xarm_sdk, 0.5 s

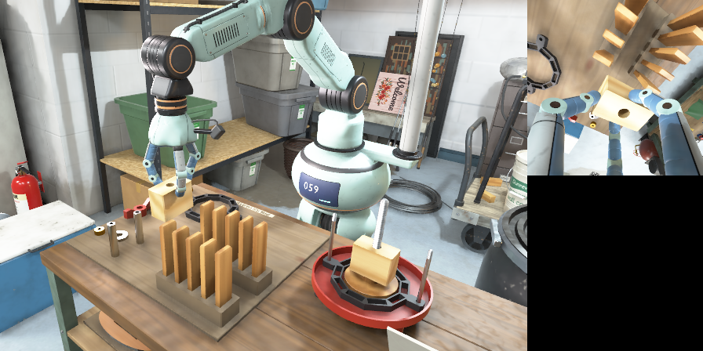R 639 -48 212, 0 0 -100, 100 5 0, 47, tips 0 -31 146, 27 15 149, -28 15 149. Base. Camera 1120 529 549, -74 -54 -39, -60 80 4
arm.set_servo_cartesian([638.8, -48.1, 212.0, -179.7, 0.2, 92.6])
arm.set_gripper_position(281)
arm.move_thumb(0.0, -31.4, 145.8)
arm.move_index(27.2, 15.3, 149.1)
arm.move_middle(-27.9, 15.1, 149.0)
base.move(0.0, 0.0, 0.0)

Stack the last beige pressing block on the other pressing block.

arm.set_servo_cartesian([601.4, 40.5, 291.9, -179.6, 0.0, 114.7])
arm.set_gripper_position(194)
arm.move_thumb(0.0, -23.4, 143.4)
arm.move_index(14.0, 9.3, 145.2)
arm.move_middle(-14.5, 8.9, 145.0)
base.move(-0.1, 0.0, 0.0)
